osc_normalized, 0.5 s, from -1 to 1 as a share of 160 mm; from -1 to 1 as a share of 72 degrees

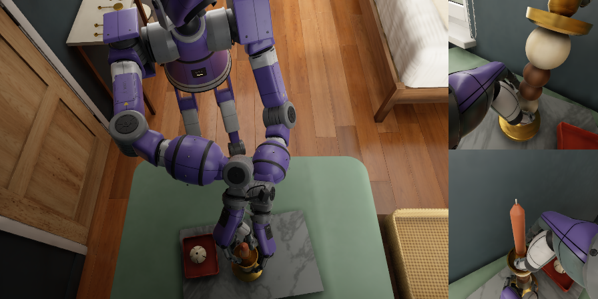R 691 18 1036, 49 28 -82, 50 -86 0, 17, tips 14 24 125, 15 69 126, 6 44 64, -10 41 57. L 691 25 863, 34 -63 -70, -88 -47 -1, 29, tips 16 -17 124, 16 -76 125, 6 -45 63, -10 -43 55. Base. Camera 813 16 1828, -48 1 -88, 19 98 -9

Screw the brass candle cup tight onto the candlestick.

[0.004, -0.008, -0.006, 0.004, 0.005, 0.646, 0.74, 0.012, 0.034, 0.000, 0.000, -0.027, 0.000, 0.000, 0.000, 0.056, 0.000, -0.010, 0.057, 0.000, 0.000, 0.000, 0.000, 0.000, 0.000, 0.72, 0.000, 0.000, 0.000, 0.000, 0.000, 0.000, 0.000, 0.000, 0.000, 0.000, 0.000, 0.000, 0.000, 0.000, 0.000]
